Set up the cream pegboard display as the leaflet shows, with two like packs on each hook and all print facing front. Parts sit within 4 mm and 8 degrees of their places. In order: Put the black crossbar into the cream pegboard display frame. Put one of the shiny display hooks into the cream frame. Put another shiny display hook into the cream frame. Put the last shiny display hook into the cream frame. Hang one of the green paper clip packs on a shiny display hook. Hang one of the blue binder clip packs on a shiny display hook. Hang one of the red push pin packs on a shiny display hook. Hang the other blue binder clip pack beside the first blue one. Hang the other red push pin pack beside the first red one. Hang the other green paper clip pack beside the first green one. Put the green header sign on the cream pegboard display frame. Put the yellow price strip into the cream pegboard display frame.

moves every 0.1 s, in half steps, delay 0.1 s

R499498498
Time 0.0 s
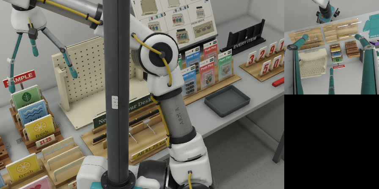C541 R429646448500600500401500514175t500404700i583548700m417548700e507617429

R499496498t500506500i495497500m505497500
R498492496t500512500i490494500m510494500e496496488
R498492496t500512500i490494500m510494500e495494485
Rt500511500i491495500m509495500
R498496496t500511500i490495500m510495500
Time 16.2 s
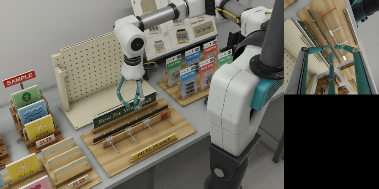C541 R491725498500600498457498410022t500483699i515509700m485509700e565641547

R501498502503502501500
hold
hold
hold
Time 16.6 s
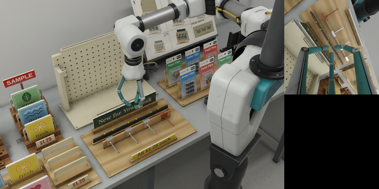C541 R491725500500600500456500410022t500483699i515509700m485509700e565640547

hold
R500498496
hold
R499498494
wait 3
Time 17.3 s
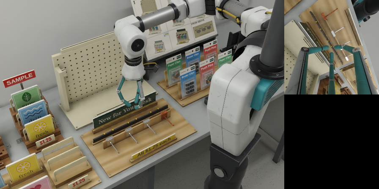C541 R491725500500600500456500410022t500483699i515509700m485509700e565640547

R498514501499500498500
R494536505496500497500
R489566510494500496500
R487586513493500495500
R487592513494500496500
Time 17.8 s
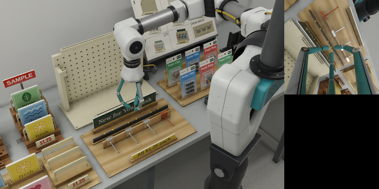C541 R491729500501600499456499410022t500483699i515509700m485509700e565643547

R490588512496500496500
R494578505
R497566504
R499554498
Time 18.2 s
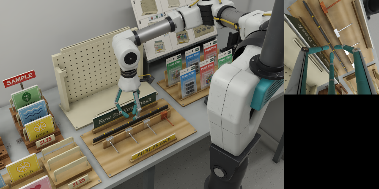C541 R489745503504600495455497410022t500483699i515509700m485509700e563651544

R501540497
R501524497
R501510497
hold
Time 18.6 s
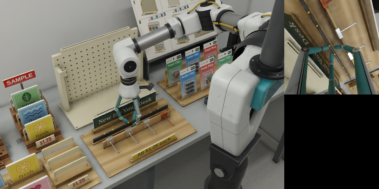C541 R489753503504600495456497410022t500483699i515509700m485509700e563655543

R501500497
R501500497
hold
Rt500505500i495497500m505497500
hold
Rt500505500i495497500m505497500
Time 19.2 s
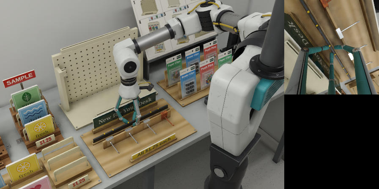C541 R489753503504600495456497410022t500483699i515509700m485509700e563655543

Rt500505500i495497500m505497500
Rt500505500i495497500m505497500
Rt500499500i499500500m505497500
Rt500499500m506497500
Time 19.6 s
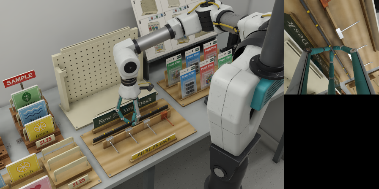C541 R489753503504600495456497410008t500490700i510506701m491505700e563655543

Rt500503499i495497498m503499499
Rt500509498i488493496m509496496
Rt500513495i482490492m515492492
Rt500514494i479488490m518491491
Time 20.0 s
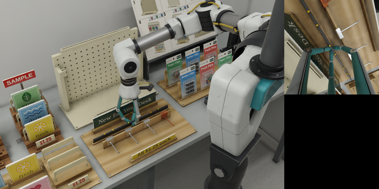C541 R489753503504600495456497410006t500491699i510506701m493503700e563655543

Rt500513495i480488491
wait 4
R499496498
hold
hold
R499482498
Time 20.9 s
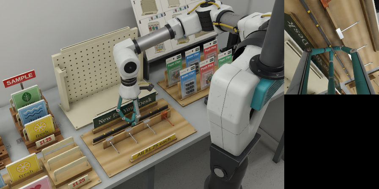C541 R489753503504600495456497410002t500494698i509506700m495501698e563655543

R499464498
R499438498
R499418498
R499392498
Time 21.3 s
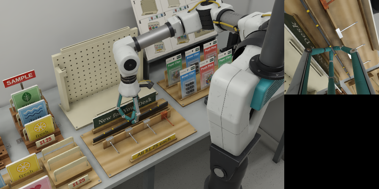C541 R489749503504600495456497410002t500494698i509506700m495501698e563653544

R498374501e512440519
R491360513501500502500i481487491e509430518
R480358528504500503500e505428515
R470366547506500504500i482486491e501432511
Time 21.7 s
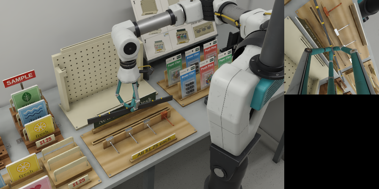C541 R488731504503600495456497410002t500494698i507507700m495500698e564644546

R459374561507500505500e496438506
R452384573510502506500e496442504
R447388578510502506500e492442502
R445392581510500506500
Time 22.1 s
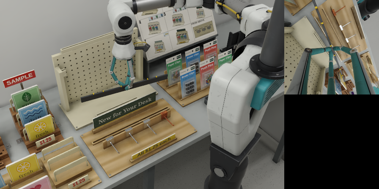C541 R482710513500600499455499410002t500494698i508506700m495500698e564633548

R443392582510500506500
R442400585511500508500
R439414589511500508500
R440450590510500506500
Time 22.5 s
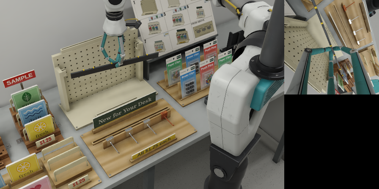C541 R473694528497600504455502411002t500494698i508506700m495500698e561625547

R443486587
R454514568
R466524548
R482518527
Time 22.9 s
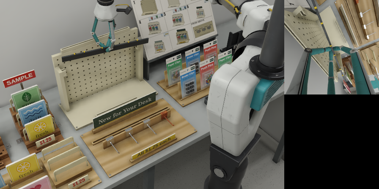C541 R464688541494600507455504411002t500494698i508506700m495500698e556622545

R492508511
hold
hold
hold
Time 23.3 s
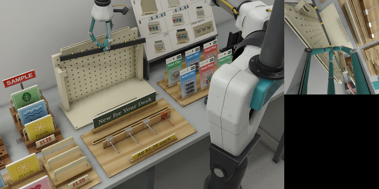C541 R461691546494600508455504411002t500494698i508506700m495500698e554623544

R497498499501496497500
R495500503501492493500
R490500507499488489500
R489502510498486487500
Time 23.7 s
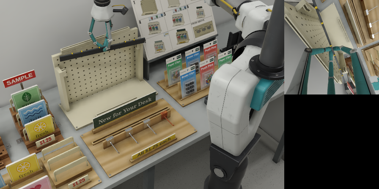C541 R461692547495600508457505410002t500494698i508506700m495500698e553623544

R489502510498484487500
R489502510500484487500
R490504507501486488500
R493506504500488491500
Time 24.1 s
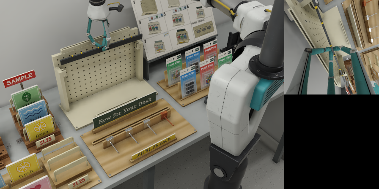C541 R459692549502600507465507407002t500494698i508506700m495500698e547623541

R496510500
R501514497501494497500
R504512494
R504510491500496500500
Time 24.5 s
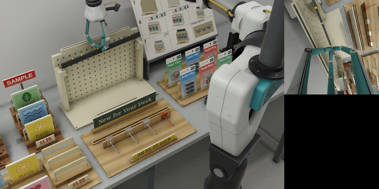C541 R458694550505600507470508405002t500494698i508506700m495500698e544623539

R501508493499496498500
R496510497496498497500
R494514501496498496500
R493516504493498495500
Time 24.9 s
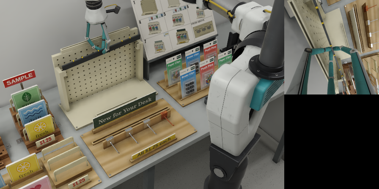C541 R459697549506600506472508404002t500494698i507506700m495500698e543625539

R495510503
R498504501
Rt500511496
hold
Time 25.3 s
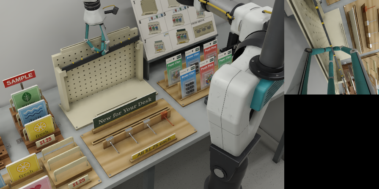C541 R458698549508600503473506404001t500494698i507507700m495500698e541626537

hold
R498502501501500502500
R499504498502500504500
R499504498503498505500
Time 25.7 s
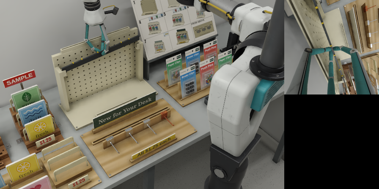C541 R458699550508600504473506404001t500494698i507506700m495500698e541626537

R499504498503498505500
R501504497503498505500
R501504497503500505500
R501504497501500506500
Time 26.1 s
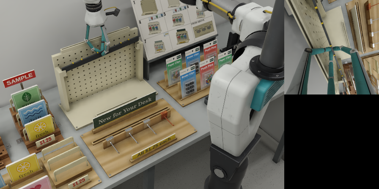C541 R458699550504600507473508404001t500494698i507506700m495500698e543626538

R501502497501498506500i482486491
R501502497503498505500
R501502497504498507500
R500502496504500507500
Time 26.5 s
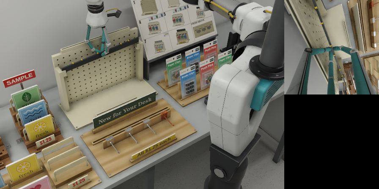C541 R458700550501600508473508404001t500494698i507506700m495500698e546626540

R500500496504500507500
R502500495504500507500
R502500495504500507500
R502502495504500507500
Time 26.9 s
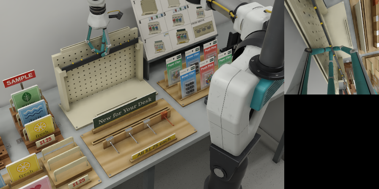C541 R457701550497599511473510404001t500493698i508506700m495500698e548627541

R502502495503500505500
R502504495503500505500
R501504493i483486492
R503504492501502502500
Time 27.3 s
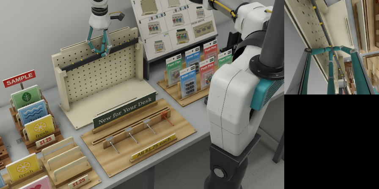C541 R457701550494599512472510404002t500493699i507506700m495499698e551627543

R503506492
R505506493499504503500
R505508493
R504510496499502503500
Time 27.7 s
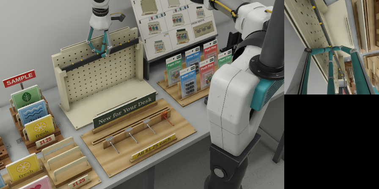C541 R457701549493599512471510405002t500493699i507505699m495499698e552627543

R504506498500498504500
R504506498499498507500
R505508497499498507500
hold
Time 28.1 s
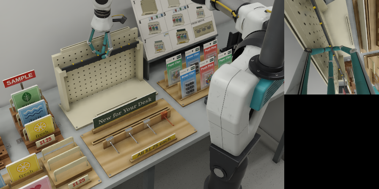C541 R458703549490599512471509405002t500493699i507505700m495499698e554628544

R503506496499500503500
hold
hold
Rt500513495i484488493
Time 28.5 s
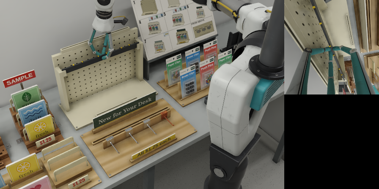C541 R458704549488599511471507405002t500493699i507505700m494499698e556629545

hold
R501496497
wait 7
Rt500509496i489491495m511496495
Rt500502499i497497499m503500499
Rt500498500i501500500m499501500
Rt500498500i501501500m498502500
Rt500497500i501501500m498502500
Ri502501500m498502500
Rt500494500i505502499m493506500
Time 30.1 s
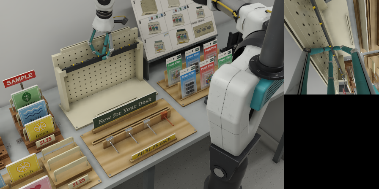C541 R458704550488599511471507405007t500490699i509507700m492500698e556629545

Rt500494501i505502500m492509501
Rm495507501
Ri502500500m499503501
Rt500499500
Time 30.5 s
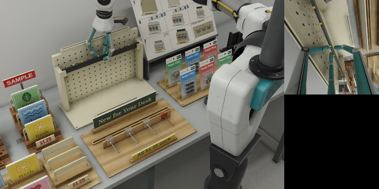C541 R458704549488599511471507405020t500484699i514509700m485507699e556629545

hold
Rt500499500
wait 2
R502482495
R505466488m501501500
R508452471
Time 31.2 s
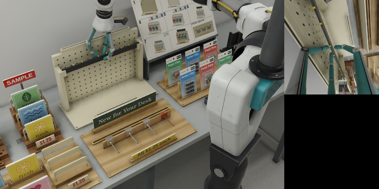C541 R458703549488599511471507405022t500483699i515509699m484508700e556629545

R511452450499502498500t500497500i502502500m498503499
R512460418t500496500i503502500m498505499
R511470392499504498500i503502500m498503500
R512484373499506498500
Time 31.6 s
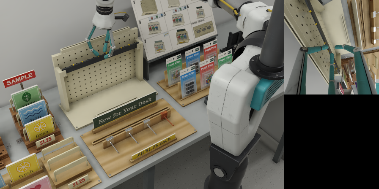C541 R460696541488599511470507405029t500479699i517510699m482511699e556626545

R515496365498506496500m499499500
R517514364496508497500m500499500
R516534367496506497500
R515554374496508497500
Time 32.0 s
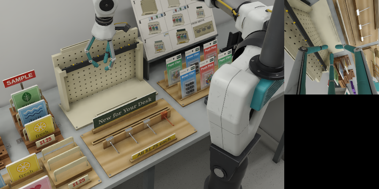C541 R462696520490599511467507406030t500478699i518511699m481511699e553625544

R516568380496508497500
R516576385496508497500
R517582386496506497500
R518582388498506496500
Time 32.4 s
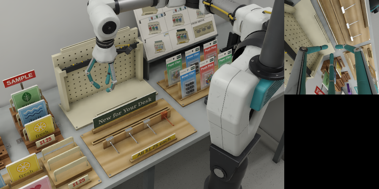C541 R464707501492599510463506407030t500478699i518511699m482511699e547630541

R518584388498506496500e457546468
R516586394498508496500e458550465
R513592402e462552465
R511594423497506499500e470554468
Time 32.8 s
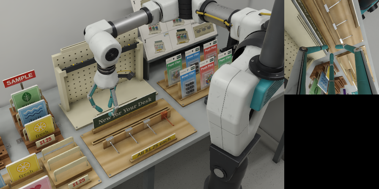C541 R467719486494599509460506409030t500478699i518511699m482511699e539638535

R506594445
R503580470
R500562487
R499536494
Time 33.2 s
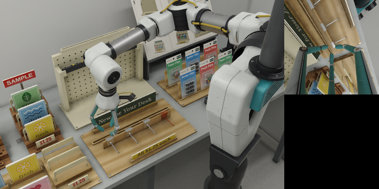C541 R468736475494600508457505410030t500478699i518511699m482511699e535646530

R501516497500500500500
hold
R501498497
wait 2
R499512498500502500500
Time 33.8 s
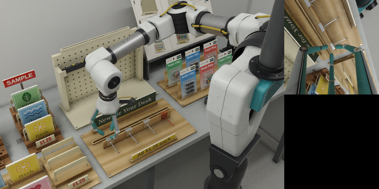C541 R468739475494600508457505410030t500478699i518511699m482511699e535649529

R499524498500504500500
R499534498
R499532498
R500530500
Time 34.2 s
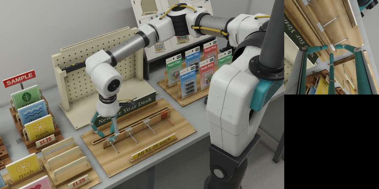C541 R468743475495600508456505410030t500478699i518511699m482511699e535651529

R500526500
R500518500
hold
hold
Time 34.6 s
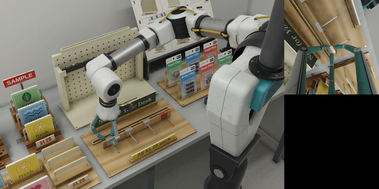C541 R468747476495600508456505410030t500478699i518511699m482511699e535653528

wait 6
Rt500505500i496497500m504497500
hold
Rt500505500i496497500m504497500
Rt500505500i496498500m504498500
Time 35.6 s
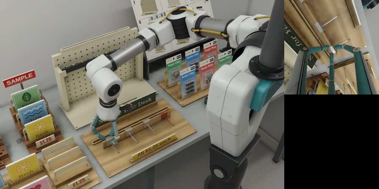C541 R468748476495600508456505410023t500482699i516509699m485509699e535654528

Rt500505500i496498500m504498500
Rt500505500i499500500m504498500
Rt500500499m505498500
Rt500499500m505498500
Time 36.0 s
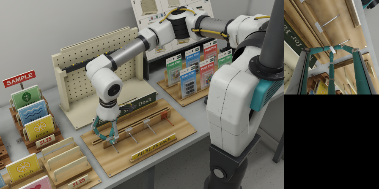C541 R468748476495600508456505410016t500487700i514508700m488507700e535654528

Rm505497500
Rm506497499
Rm506497499
Rt500503499i496497498m505498498
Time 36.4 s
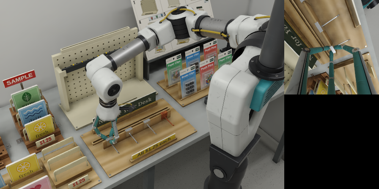C541 R468748476495600508456505410014t500486700i514508700m491504700e535654528

Rt500509497i488493496m512494495
Rt500515495i480489492m520491491
Rt500515494i477488490m522491489
Rt500508497i483491494m513497495
